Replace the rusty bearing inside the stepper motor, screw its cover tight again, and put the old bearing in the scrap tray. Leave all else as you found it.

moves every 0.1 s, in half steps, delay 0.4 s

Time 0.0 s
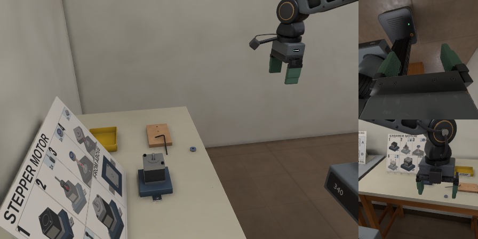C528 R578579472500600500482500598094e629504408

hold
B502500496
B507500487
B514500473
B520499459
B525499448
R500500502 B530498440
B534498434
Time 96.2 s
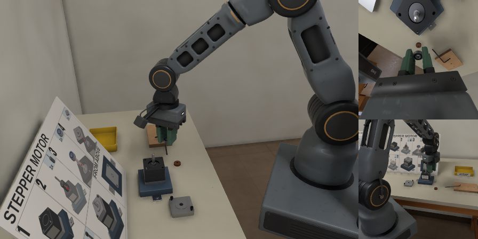C528 R486611428500600500412500548019e556513418

hold
R500500500
hold
hold
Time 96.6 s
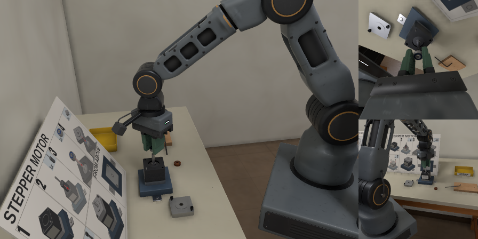C528 R480612418500600500418500557019e551515414

R500506502
R500512502
R500516502
R502514502
hold
R500500500
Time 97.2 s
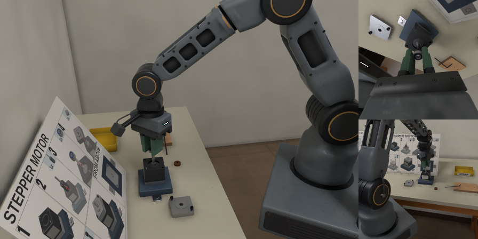C528 R480613419500600500417500557019e551516414

hold
hold
R500512500
R500524500
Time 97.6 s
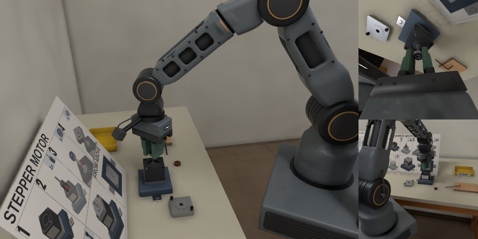C528 R480615419500600500417500556019e550516415

R500528500
R500524500
R500518500
R500512500500500500516
R500508500
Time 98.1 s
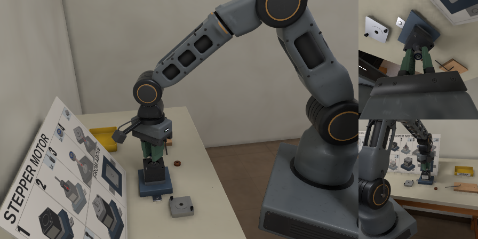C528 R480618419500600500417500556019e548517415

hold
hold
hold
hold
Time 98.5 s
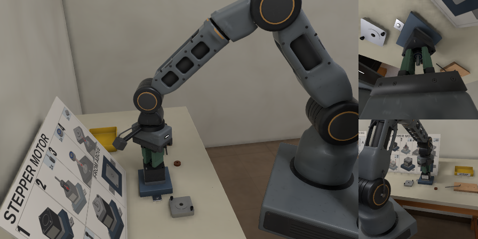C528 R480622419500600500417500556019e546519415

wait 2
R500482500
R500466500
R502458500
R502454500500498500537
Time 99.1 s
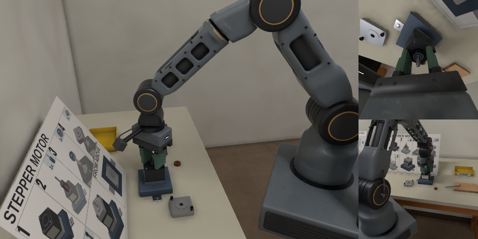C528 R480622419500600500417500556035e546519415

R505446495500486500500
R510442486500472500500
R527462464500466500500
R544490443500464500500
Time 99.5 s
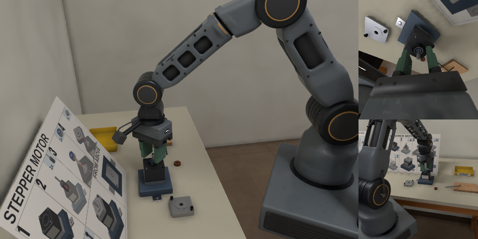C528 R480615419500600500417500556035e551515414

R548514441500464500500
R543532447500464500500
R534552457500466500500
R529568464498466500500
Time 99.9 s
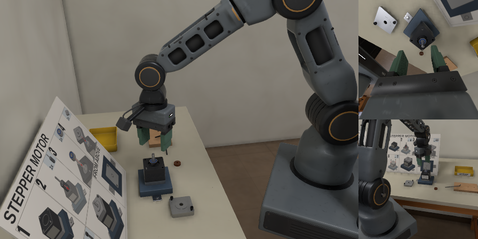C528 R484605413500600500407500538063e559511412

R528576468498464498500
R524576470500464500500
R520568473500470500500
R519554477500476500500
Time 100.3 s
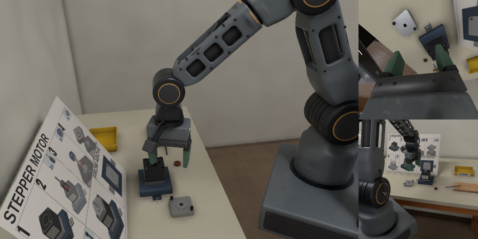C528 R493614402499600500401499511072e559511408

R510530488500486500500
R504508497
hold
hold
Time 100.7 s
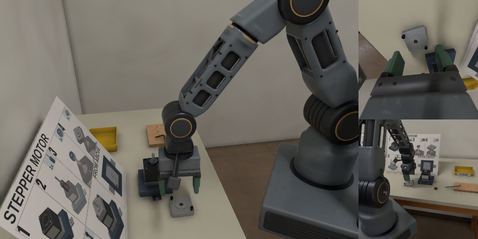C528 R499631395500600500401500484072e552515404

R498516500
R496532501
R496534501
R500526500500500500460
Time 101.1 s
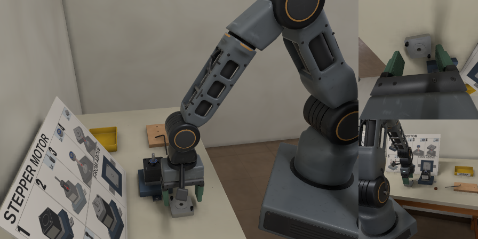C528 R499633394500600500402500482072e552515404

R500514500500500500460
R500506500500500500460
R500502500
R500502500500500500460
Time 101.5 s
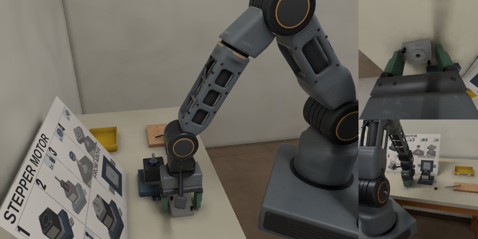C528 R499640394500600500402500482072e547519403

R500500500500500500460
R500500500500500500490
R500500500500500500490
R500500500500500500490
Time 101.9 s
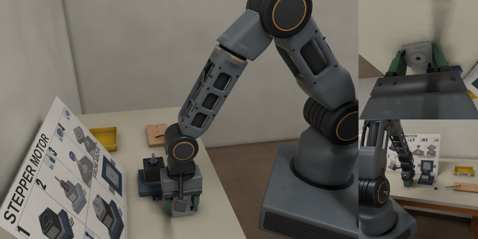C528 R499640394500600500402500482057e546519403

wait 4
R500478502
R497452505
R491430511
R486418518
R480414527
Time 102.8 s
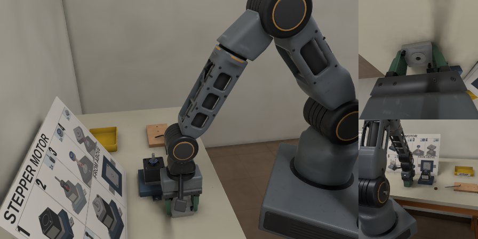C528 R499638394500600500402500482057e547518403

R474418534
R467426541
R461436550
R452462559500500500500
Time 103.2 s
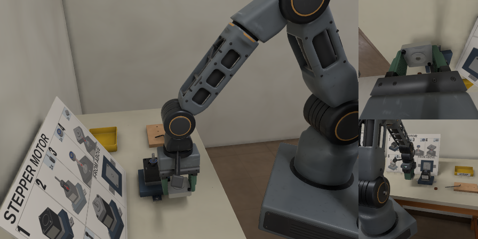C528 R495619399500600500402500482057e557512407

R448488564
R455508555
R467516541
R483512523
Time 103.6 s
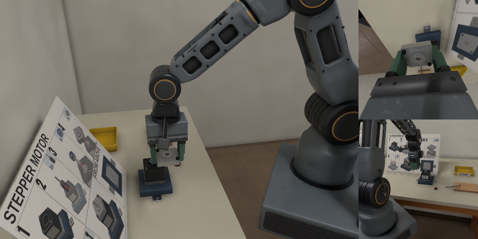C528 R487608409500600500402500482057e559511411

hold
hold
hold
R500502500
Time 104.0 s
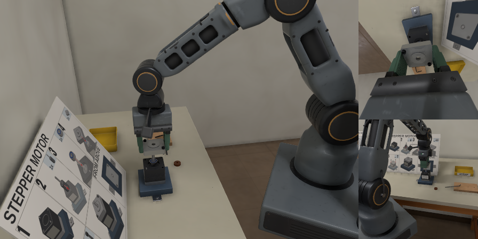C528 R480610419500600500402500482057e552515414

R500512498
R500522498
R500528500
R500530500
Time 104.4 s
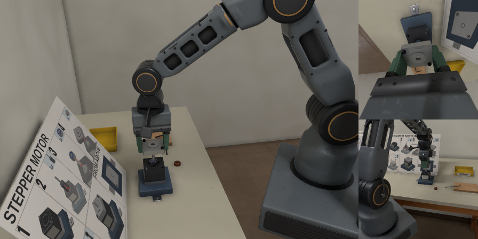C528 R480610419500600500402500482057e552515414

R500528500
R500522500
R500518500
R500514500
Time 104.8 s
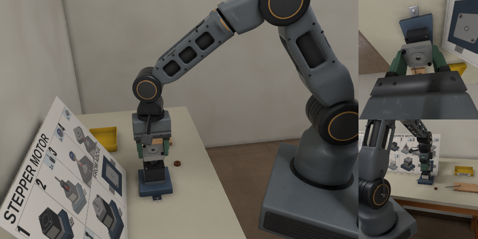C528 R480616419500600500402500482057e549516414

hold
hold
hold
R500506500
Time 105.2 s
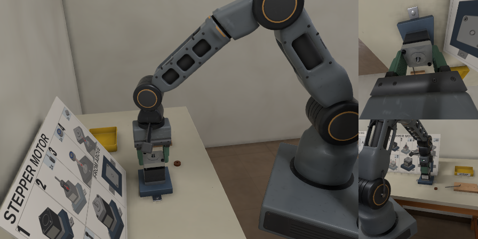C528 R480621418500600500402500482057e547518415

R500510500
R500508500
hold
hold
R500502500498500500516
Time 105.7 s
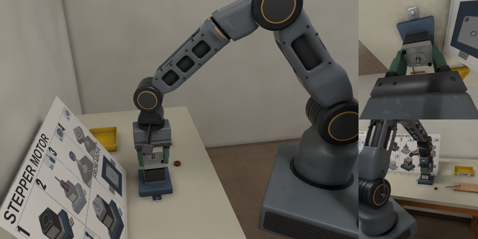C528 R480622418500600500402500482057e546518415

hold
hold
hold
hold
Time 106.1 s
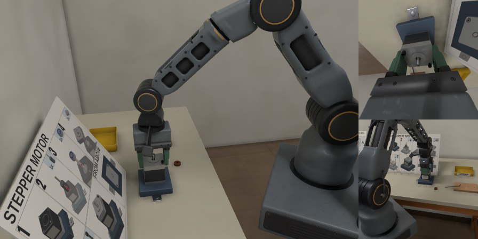C528 R480622418500600500402500482057e546518415

hold
hold
hold
R500486500
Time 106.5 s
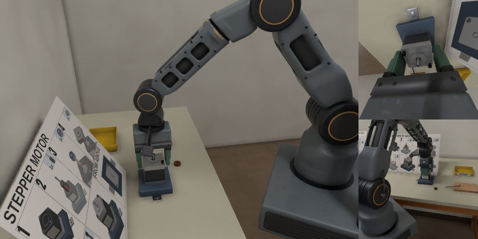C528 R480622418500600500402500482073e546519415

R500464500
R500452500500478500500
R502456500500436500500
R507470495500408500460
R517482490500400500460
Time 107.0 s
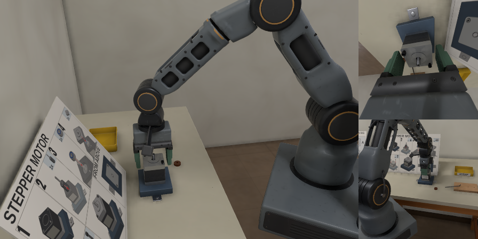C528 R480619418500600499402500482073e548517415

R524494484500400500460
R529500480500400500500
R524502483500424500460
R511500492500464500460
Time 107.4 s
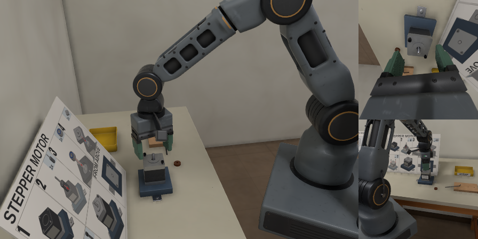C528 R481612418500600500423500436073e553514414

R502500500500492500463
hold
hold
hold
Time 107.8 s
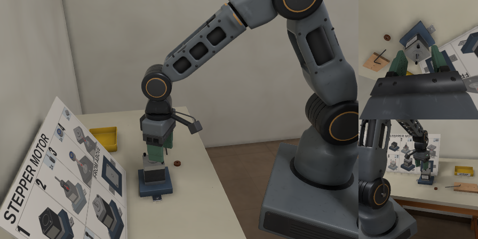C528 R486612414500600500477500403042e556512413

hold
R500514500
R498526500
R498524500
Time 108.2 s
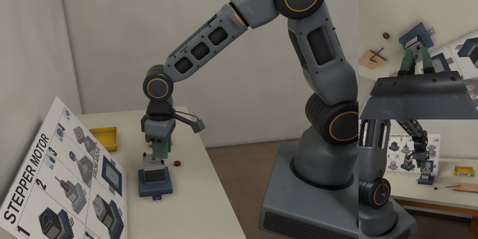C528 R486612414500600500477500403014e556512413

R500516500
R502512500
R502510500500500500486
R500506500
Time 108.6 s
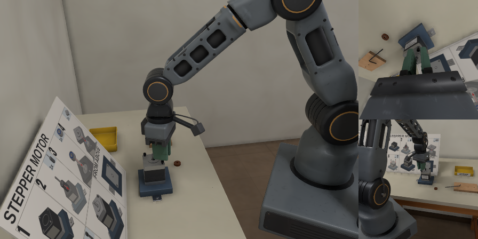C528 R486616414500600500477500403014e554514413

R500504500
hold
hold
hold
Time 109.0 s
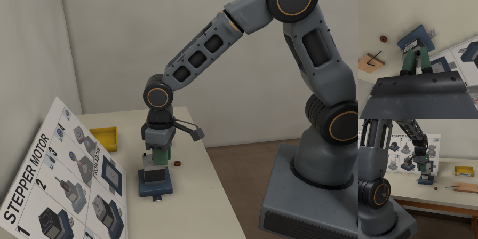C528 R486618414500600500477500403014e553514413

hold
hold
hold
R500500500500550500500
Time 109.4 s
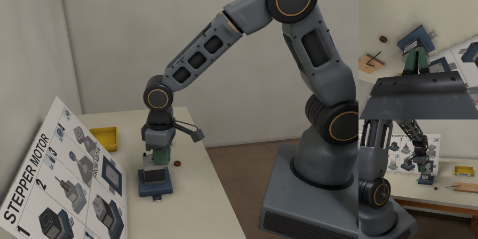C528 R486618414500600500477500403006e553514413

R500500500500600500500
R500500500500614500500
R500500500500616500500
R500500500500618500500
R500500500500616500500
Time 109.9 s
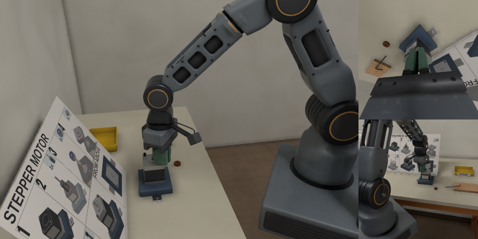C528 R486618414500600500434500425006e553514413

R500500500500616500500
R500500500500616500500
R500500500500616500500
R500500500500616500500
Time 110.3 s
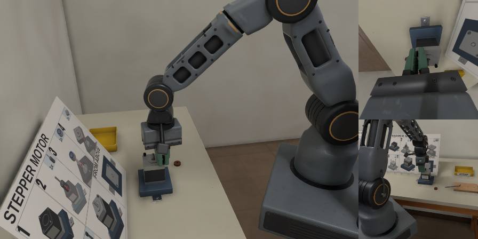C528 R486618414500600500400500494006e553514413

R500500500500618498500
R500500500500618498500
R498500500500616500500
R498500500500616500500
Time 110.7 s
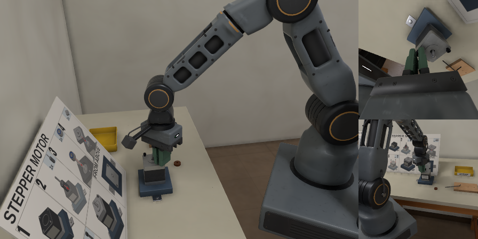C528 R486618414499600500432499574006e553514413

R498500500500616500500
R500500500500616500500
R500500500500616500500
R500500500500618500500
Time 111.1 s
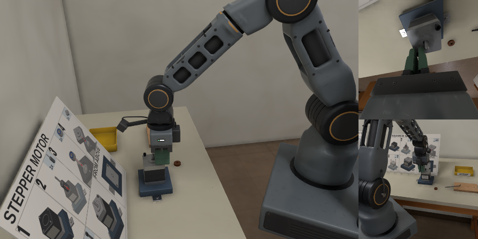C528 R486618414500600500516500599006e553514413

R500500500500618500500
R500500500500616500500
R500500500502616500500
R500500500502616500500
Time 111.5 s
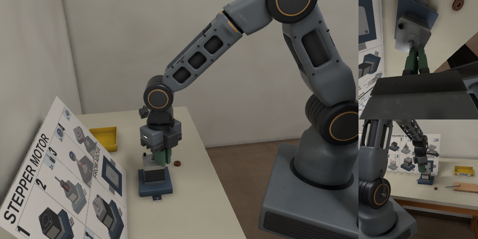C528 R486618414500600500592500539006e553514413

R500500500500616500500
R500500500500616500500
R500500500500618500500
R500500500500610500510
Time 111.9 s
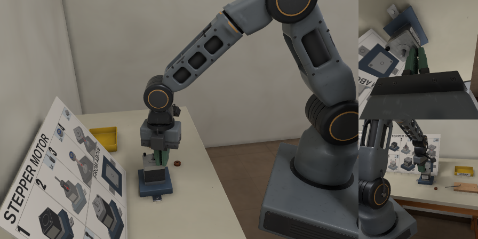C528 R486618414500600500588500453006e553514413

R500500500500568500508
R500500500500526500500
hold
hold
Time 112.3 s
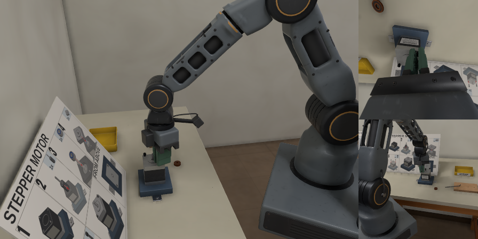C528 R486618414500600500531500405006e553514413

hold
hold
hold
R500500500500450500500
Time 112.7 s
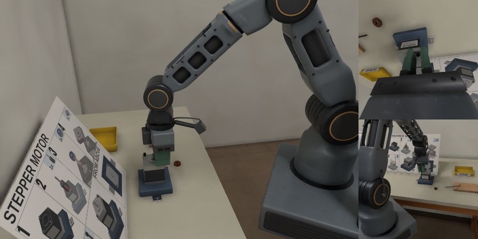C528 R486618414500600500520500402014e553514413

R500500500500400500500
R500500500500384500500
R500500500500384500500
R500500500500384500500
R500500500500382500500
R500500500498382500500
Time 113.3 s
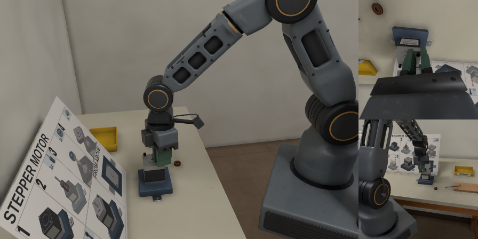C528 R486618414500600500563500423014e553514413

R500500500498384500500
R500500502500384500500
R500500500500382500500
R500500500500382500500
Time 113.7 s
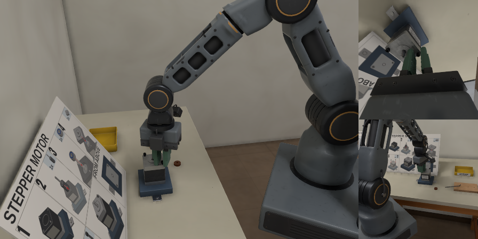C528 R486618414500600500600500502014e553514413

R500500500500384500500
R500500500500384500500
R500500500500382500500
R500500500500382500500
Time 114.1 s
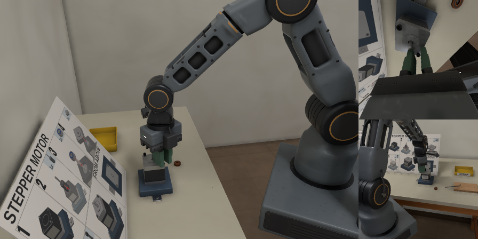C528 R486618414500600500561500579014e553514413

R500500500500384500500
R500500500500384500500
R500500500500384500500
R500500500500382500500
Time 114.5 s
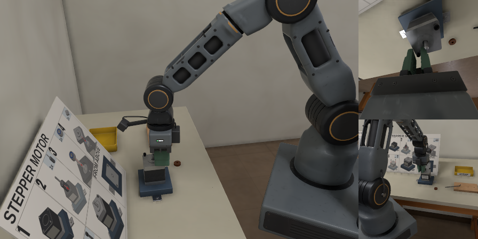C528 R486618414500600500465500594014e552514413

R500500500500382500500
R500500500498384500500
R500500500498384500500
R500500502500384500500
